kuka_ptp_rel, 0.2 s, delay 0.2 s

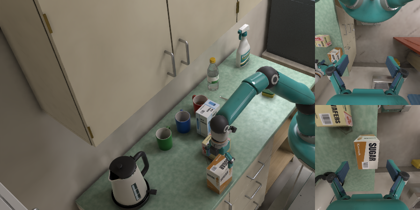R joints 9 30 73 -21 74 -4, 540 -354 183, 0 0 -100, 0 100 0, 96. L joints -56 23 60 -12 114 53, 304 -21 456, 0 0 -100, 0 100 0, 96. Torso joints 520. Camera 1307 178 1488, -47 -53 -71, -65 75 -12

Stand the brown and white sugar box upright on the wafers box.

R: PTP_REL {A1 0.25, A2 0.31, A3 0.65, A4 -0.09, A5 -0.98, A6 0.12}
